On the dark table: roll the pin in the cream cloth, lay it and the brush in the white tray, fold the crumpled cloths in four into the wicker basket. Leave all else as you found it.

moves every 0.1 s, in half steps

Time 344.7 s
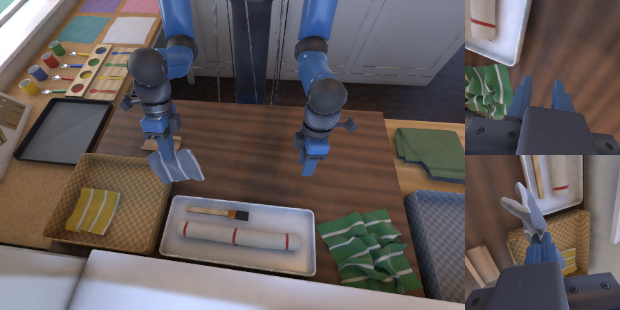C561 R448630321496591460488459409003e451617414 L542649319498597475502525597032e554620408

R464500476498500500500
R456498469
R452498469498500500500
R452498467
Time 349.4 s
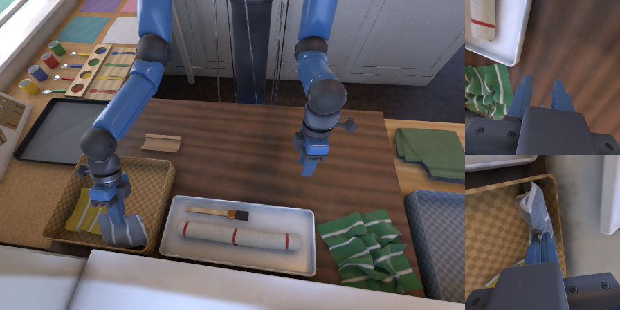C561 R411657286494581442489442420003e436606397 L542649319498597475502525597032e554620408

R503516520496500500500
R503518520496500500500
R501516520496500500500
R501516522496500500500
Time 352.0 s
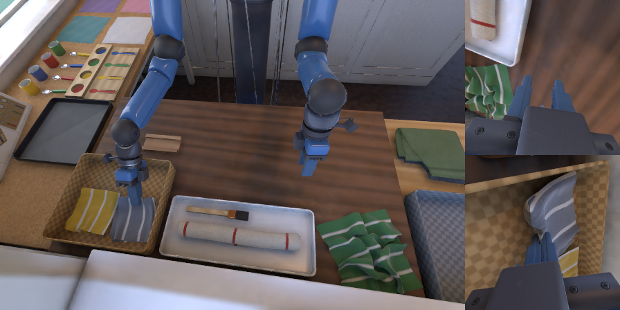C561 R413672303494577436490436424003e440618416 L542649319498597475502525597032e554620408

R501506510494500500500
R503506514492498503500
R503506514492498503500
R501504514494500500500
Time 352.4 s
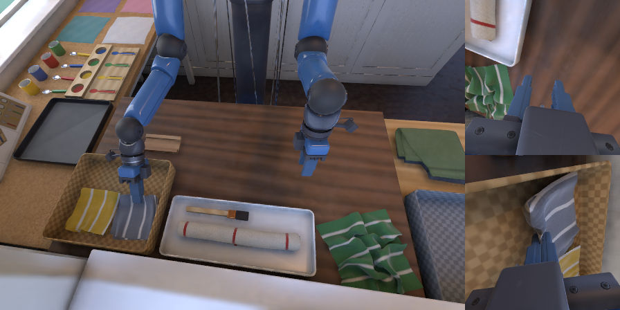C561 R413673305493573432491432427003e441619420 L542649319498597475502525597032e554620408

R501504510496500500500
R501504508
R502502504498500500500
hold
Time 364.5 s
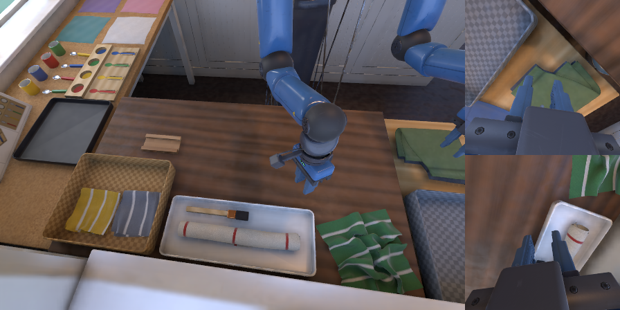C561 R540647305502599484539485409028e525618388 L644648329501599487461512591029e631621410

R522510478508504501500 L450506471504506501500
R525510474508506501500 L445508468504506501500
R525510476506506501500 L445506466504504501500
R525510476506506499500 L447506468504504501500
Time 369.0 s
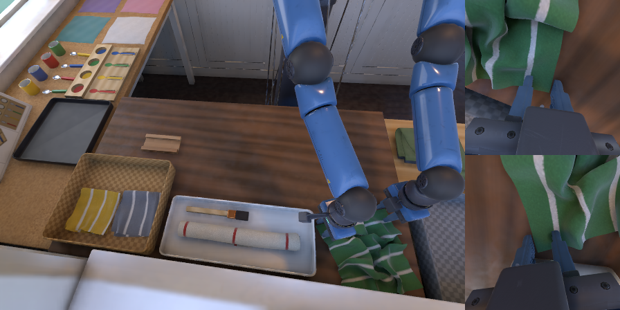C561 R557679284500600499522499403028e538590355 L604679294500600499481501598029e615593369

hold
R500506502502500500497 L500508502502500500497
hold
hold
R500504500 L502506502502502500497
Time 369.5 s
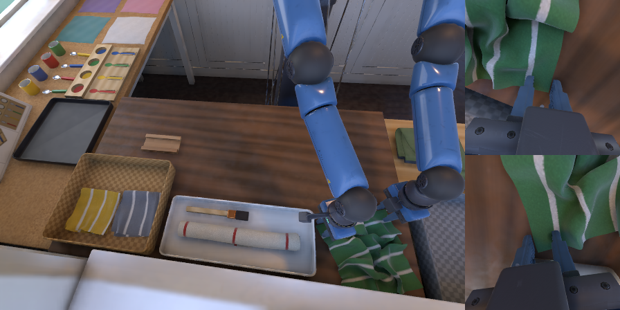C561 R557679284500600499522499403028e538590355 L604679294500600499481501598026e615593369

L501506504502502500490
hold
L499508504502500500509
hold
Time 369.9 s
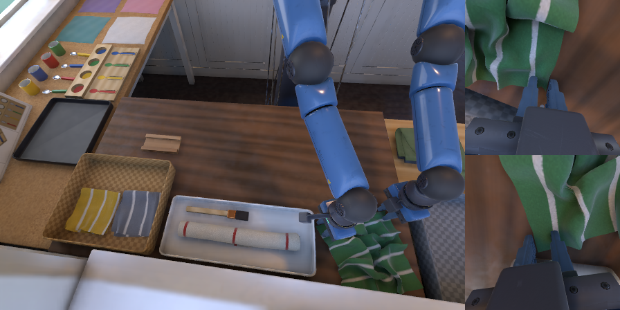C561 R557679284500600499522499403025e538589355 L604679294500600499482501598017e615593369

R500504502 L499506504
hold
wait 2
R500506502
hold
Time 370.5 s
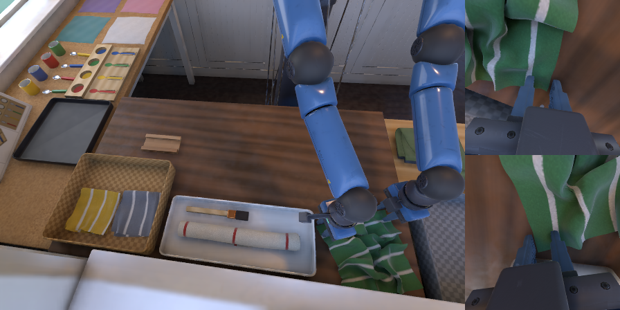C561 R557679284500600499522499403025e538589355 L604679294500600499482501598026e615593369

hold
R500504502 L502508502
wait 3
R500506502
hold
hold
R500504502
hold
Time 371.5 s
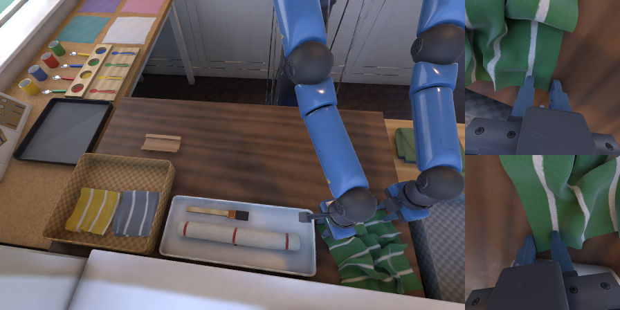C561 R557679284500600499522499403026e538589355 L604679294500600499482501598026e615593369

R500506502
hold
hold
R500504502
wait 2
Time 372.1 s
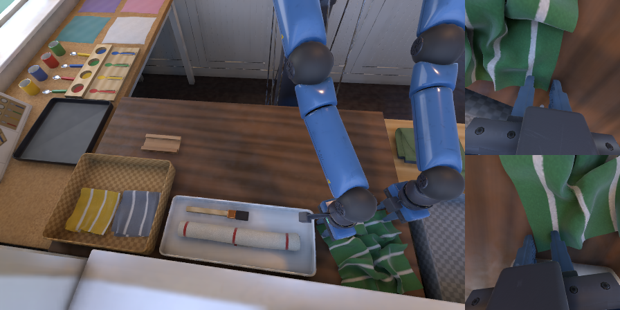C561 R557679284500600499522499403026e538590355 L604679294500600499482501598026e615593369

R500506502
hold
hold
R500504502
hold
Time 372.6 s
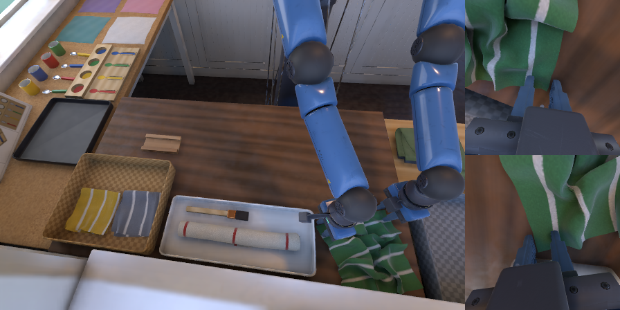C561 R557679284500600499522499403026e538590355 L604679294500600499482501598026e615593369

R500506502
hold
hold
R500504502
hold
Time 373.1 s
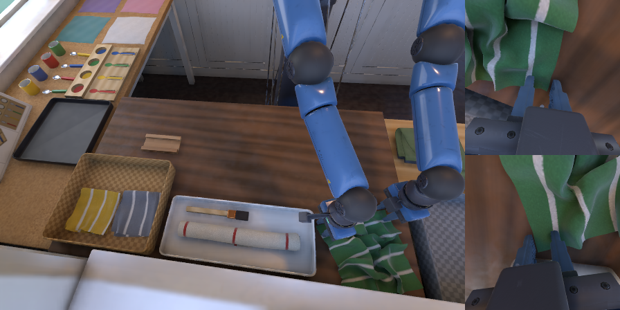C561 R557679284500600499522499403026e538590355 L604679294500600499482501598026e615593369

hold
R500506502
hold
hold
R500504502
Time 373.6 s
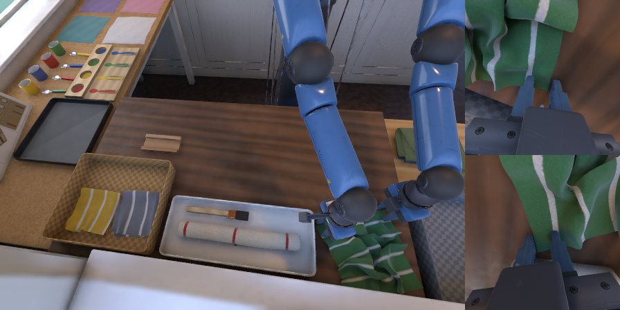C561 R557679284500600499522499403026e538589355 L604679294500600499482501598026e615593369

hold
hold
R500506502
hold
hold
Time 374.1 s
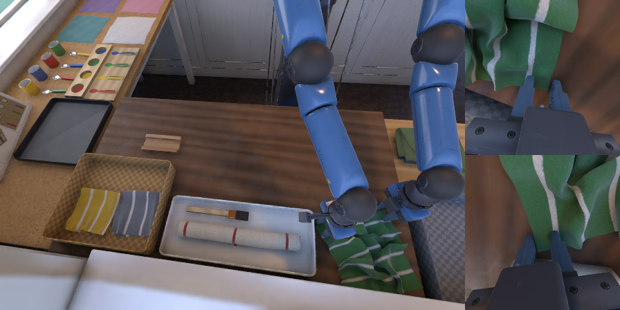C561 R557679284500600499522499403026e538589355 L604679294500600499482501598026e615593369

R500504502502500500497 L500506502502500500497
R500504500 L500508500
R500506498500500500504 L502508498502500500494
L502508498
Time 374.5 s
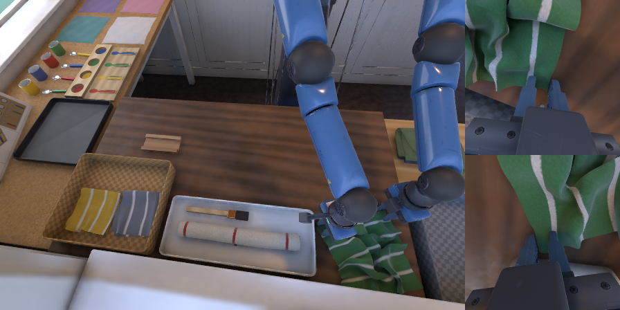C561 R557679283500600499522499403020e538589354 L604679294500600499482501598020e615592368

R500504498502500500506 L502506498502500500495
R501504496 L502508498
R500504498502500500506 L502508498502500500497
R500504498 L502506498
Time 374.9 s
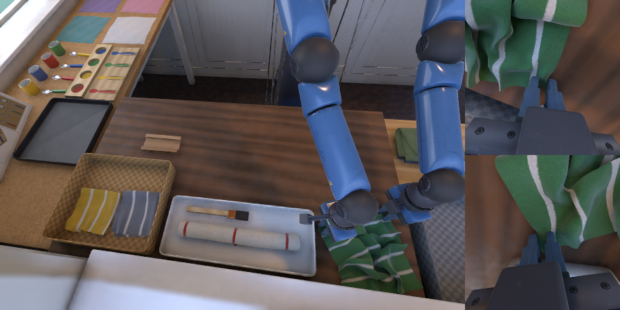C561 R557679283500600500522500403013e539585352 L604679293500600499482501598013e615590366

R501506496500500500492 L502506498502498500494
R501504496500500500495
R500504500500500500497 L502504498500500500497
L503506494
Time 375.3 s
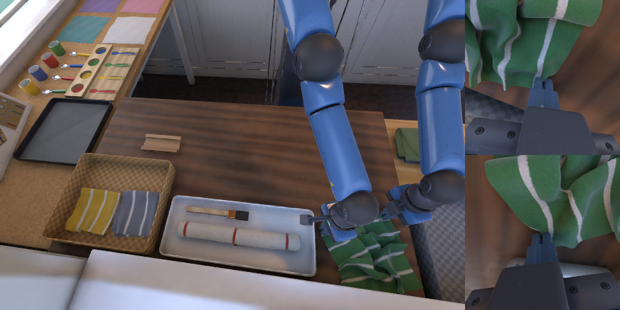C561 R558679282500600499522499403003e539582350 L604679292500600499481501598002e615588365

L503506492
hold
L502504500502500500497
hold
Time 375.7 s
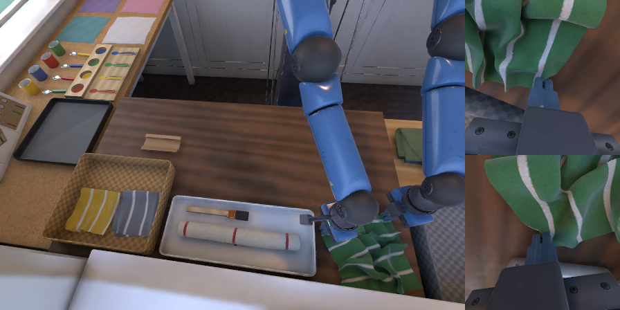C561 R558679282500600499522499403002e539583351 L605679291499600500481500598002e615583361

hold
hold
hold
R500496500 L500498500500500498500
R500488500500502500500 L502490502
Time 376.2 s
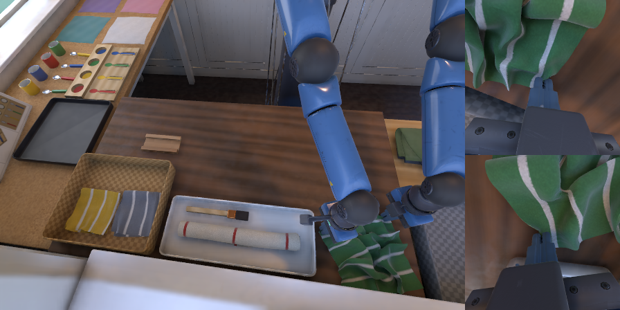C561 R558678282500600499522499403002e539585352 L605678291500600500481500598002e615584362

R500480502 L501480504498500500500
R501462506498502500500 L502464509496500499500
R502444513496504499500 L502446513496500499500
R501436518492506501500 L503438517492500501500
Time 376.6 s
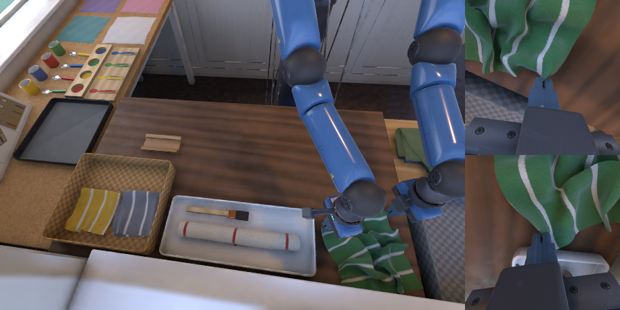C561 R558669284500600497520497402002e537596360 L605669293500600496481504598002e616597372

R500438522487504502500 L504438521487502502500
R500440524486502501500 L504440523486502501500
R500438524486502501500 L504438521486502501500
R500438524486502501500 L504438521486504499500
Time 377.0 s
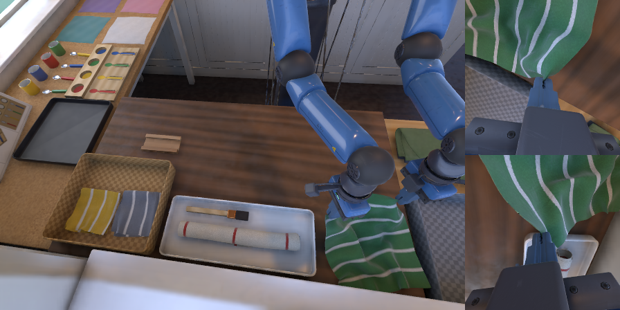C561 R558655289499599486518486403002e535607372 L606656298499599485482514597002e618607384

R500440524486502501500 L507440520486504499500
R500440524486504501500 L505440519486502501500
R500440524486504501500 L504440521486502501500
R499442526486502501500 L506442525486502501500
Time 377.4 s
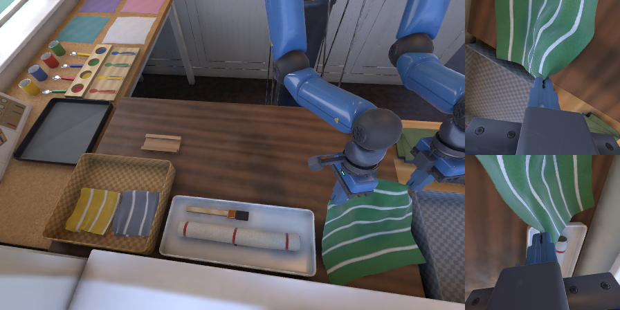C561 R558642294498597474516475404002e534612380 L607642302498597474484525595002e619612391

R501444531486502501500 L507444530484502501500
R500446535484502501500 L506444532484502501500
R499444536484502501500 L506446532484502501500
R499444536484502501500 L506446532484502501500
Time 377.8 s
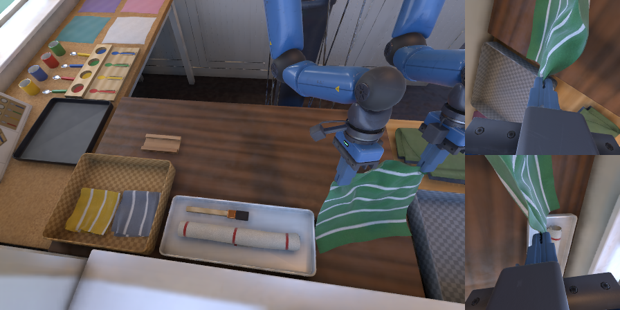C561 R558629302497593462515463408002e534616387 L609630309497592462485537592002e620617399

R500446535484502501500 L508446534484502501500
R500446535484502501500 L508446532484502501500
R500446535483502503500 L506446532484502501500
R500446535483502503500 L506444532484502501500
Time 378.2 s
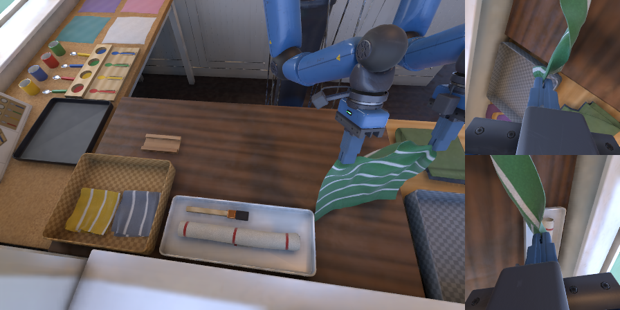C561 R558617310495587451514452414002e534618393 L610618317495587450486549586002e621619405

R500444533481500503500 L506444534482502501500
R502444533479500502500 L508444534482500501500
R502446533482500501500 L508446534481500503500
R501454529484500501500 L507454530483500503500
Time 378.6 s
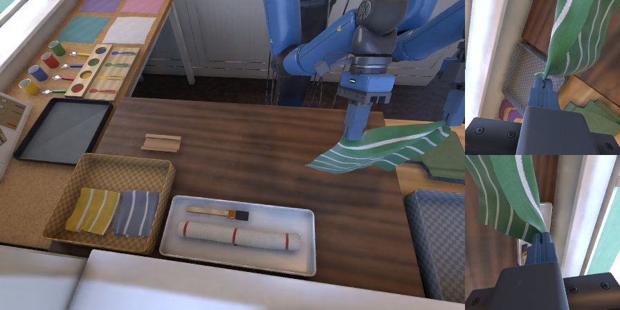C561 R558605317494579439514440421002e535620397 L612606324494579439486560579002e622621410

R500466520487500502500 L504466521487500502500
R500480510 L502482511
R500494502498500500500 L500494502498500500500
hold
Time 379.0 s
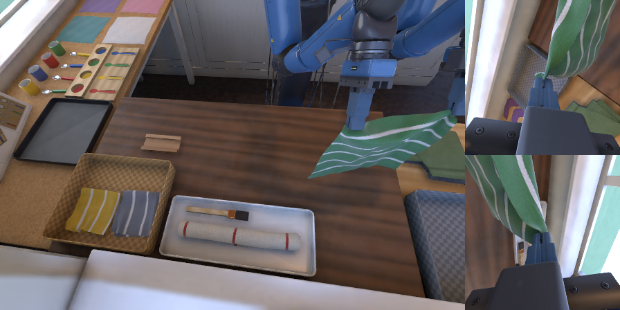C561 R558602319494576435515436424002e535620399 L612602326493576435486564576002e622622412

hold
hold
hold
hold
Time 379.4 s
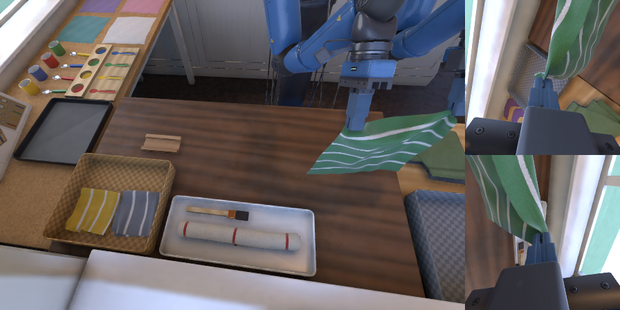C561 R558602319494576435515436424002e535620399 L612602326493576435486564576002e622622412

hold
hold
L500500500
hold
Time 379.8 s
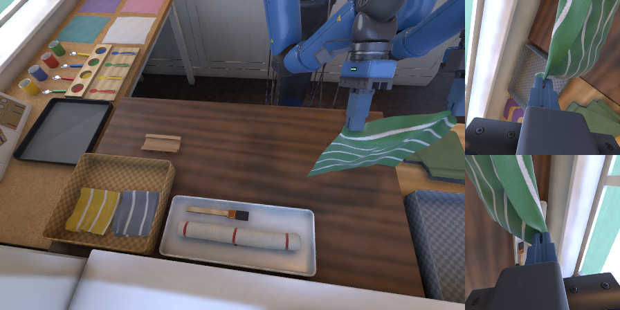C561 R558602319494576435515437424002e535620399 L612602326493576435486564576002e622622412

hold
hold
hold
hold
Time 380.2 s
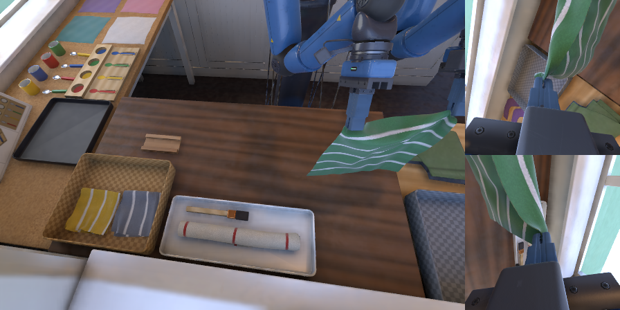C561 R558602319494576435515436424002e535620399 L612602326493576435486564576002e622622412

hold
hold
hold
hold
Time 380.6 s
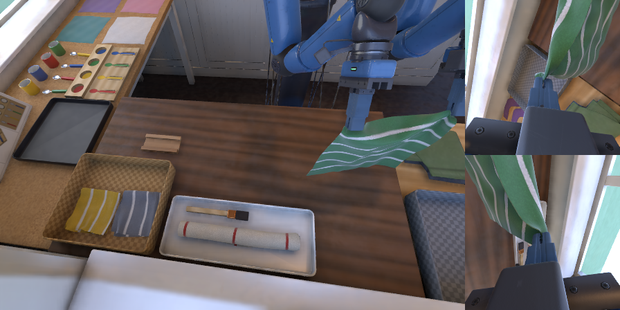C561 R558602319494576435515437424002e535620399 L612602326493576435486564576002e622622412

hold
hold
hold
hold
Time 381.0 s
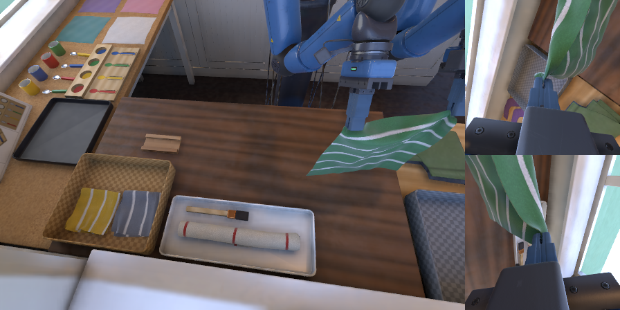C561 R558602319494576435515437424002e535620399 L612602326493576435486564576002e622622412

hold
hold
hold
hold
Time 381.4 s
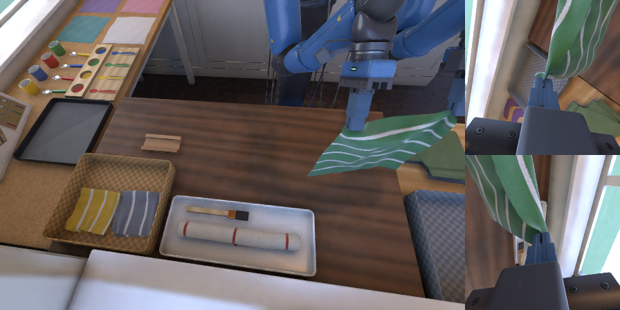C561 R558602319494576435515437424002e535620399 L612602326493576435486564576002e622622412

hold
hold
hold
hold
